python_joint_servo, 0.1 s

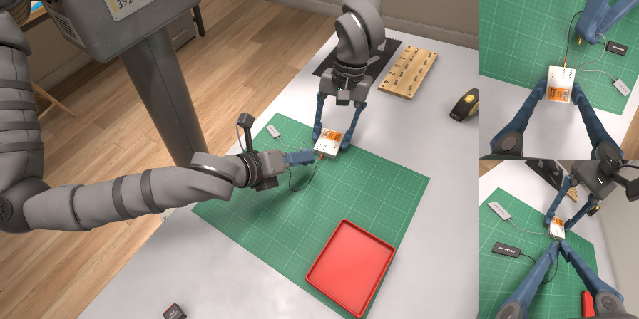R joints 38 37 -58 102 -109 47 -104, 525 11 55, 23 83 -50, 67 24 70, 2. L joints 78 40 -98 100 -118 72 -37, 527 120 20, 6 -26 -96, -97 -23 0, 53. Camera 718 -331 594, -46 37 -81, 74 66 -12
right.servo_j([0.664, 0.653, -1.008, 1.776, -1.903, 0.812, -1.819])
right.gripper.move(0.002)
left.servo_j([1.356, 0.698, -1.707, 1.740, -2.062, 1.263, -0.637])
left.gripper.move(0.053)

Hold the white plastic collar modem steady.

right.servo_j([0.630, 0.612, -1.025, 1.763, -1.966, 0.760, -1.773])
right.gripper.move(0.000)
left.servo_j([1.319, 0.746, -1.670, 1.762, -2.030, 1.195, -0.657])
left.gripper.move(0.044)
